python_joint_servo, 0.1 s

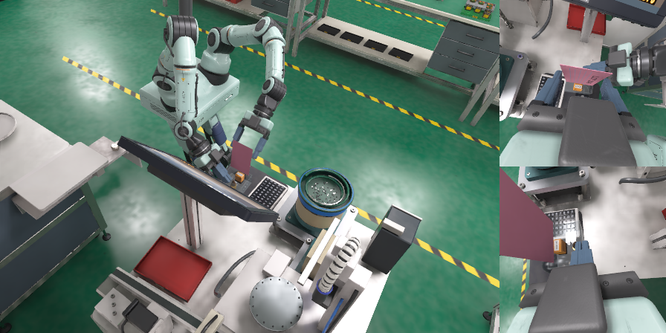R joints -19 24 -63 128 -66 -40 35, 400 -376 112, 73 3 -68, 5 -100 0, 1. L joints -24 58 29 66 -6 39 -51, 423 -305 214, 0 -74 -67, -100 -3 3, 76. Torso joints 332. Camera 847 -1011 1042, -33 58 -74, 83 55 6
right.servo_j([-0.327, 0.412, -1.101, 2.231, -1.151, -0.691, 0.616])
right.gripper.move(0.001)
left.servo_j([-0.411, 1.016, 0.498, 1.159, -0.102, 0.679, -0.887])
left.gripper.move(0.076)
torso.move(0.332)

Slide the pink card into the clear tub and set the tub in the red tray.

right.servo_j([-0.326, 0.411, -1.101, 2.232, -1.151, -0.692, 0.616])
right.gripper.move(0.000)
left.servo_j([-0.437, 1.056, 0.492, 1.123, -0.121, 0.679, -0.908])
left.gripper.move(0.074)
